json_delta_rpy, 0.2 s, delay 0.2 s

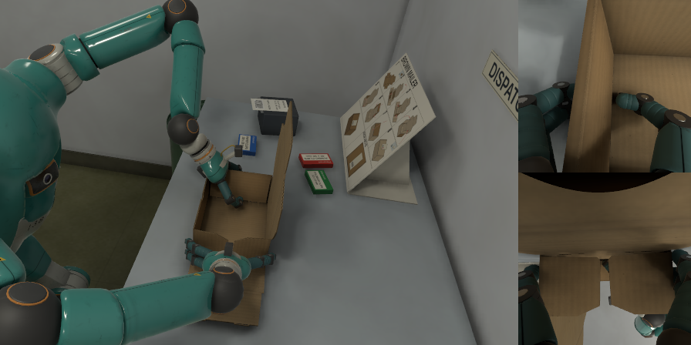R 561 -70 831, 1 86 -50, -100 0 -1, 126, tips 0 -88 137, 12 87 139, -12 89 137. L 571 143 811, 66 1 -75, 2 -100 0, 28, tips 0 22 129, 12 -23 130, -12 -22 131. Base. Camera 579 -760 1537, 2 81 -58, 99 6 12

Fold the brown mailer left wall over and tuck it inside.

{"right": {"thumb": {"thumb_x": 0.0, "thumb_y": -0.6, "thumb_z": -1.5}, "index": {"index_x": 0.0, "index_y": 0.0, "index_z": -1.1}, "middle": {"middle_x": 0.0, "middle_y": 1.0, "middle_z": 0.0}}, "left": {"grip": 0.20, "index": {"index_x": 0.0, "index_y": 1.2, "index_z": 0.2}, "middle": {"middle_x": 0.0, "middle_y": 0.6, "middle_z": -0.9}}}
